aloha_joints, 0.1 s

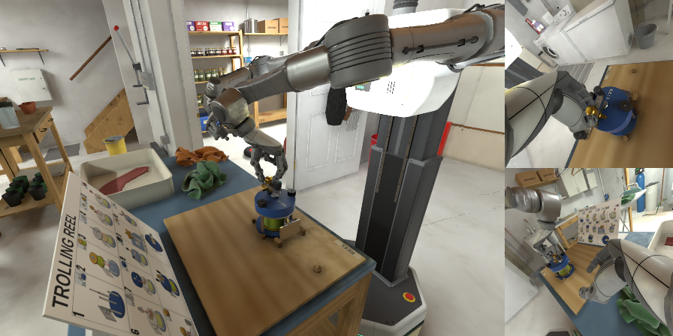R joints 34 77 -43 99 142 -51 -12, 537 -301 213, -41 71 -57, 87 50 0, 21, tips 14 25 134, 17 77 135, 7 47 80, -11 44 71. L joints 87 20 -88 84 115 -102 -138, 543 12 168, -1 0 -100, 80 -61 -1, 18, tips 16 -33 134, 25 -67 135, 6 -67 135, -11 -46 60. Torso joints 803. Base. Camera 852 558 498, -39 -82 -43, -89 45 -4
[1.521, 0.352, -1.540, 1.464, 2.004, -1.779, -2.404, 0.17, 0.016, -0.033, 0.134, 0.025, -0.067, 0.135, 0.006, -0.067, 0.135, -0.011, -0.046, 0.060, 0.586, 1.348, -0.749, 1.729, 2.483, -0.888, -0.210, 0.20, 0.014, 0.025, 0.134, 0.017, 0.077, 0.135, 0.007, 0.047, 0.080, -0.011, 0.044, 0.071, 0.803, 0.000, 0.000, 0.000]

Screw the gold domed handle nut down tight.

[1.528, 0.343, -1.557, 1.478, 1.975, -1.792, -2.467, 0.18, 0.016, -0.032, 0.134, 0.025, -0.068, 0.135, 0.007, -0.067, 0.135, -0.010, -0.045, 0.061, 0.586, 1.345, -0.751, 1.727, 2.481, -0.887, -0.211, 0.20, 0.014, 0.024, 0.134, 0.016, 0.077, 0.135, 0.007, 0.047, 0.080, -0.011, 0.044, 0.071, 0.804, 0.000, 0.000, 0.000]
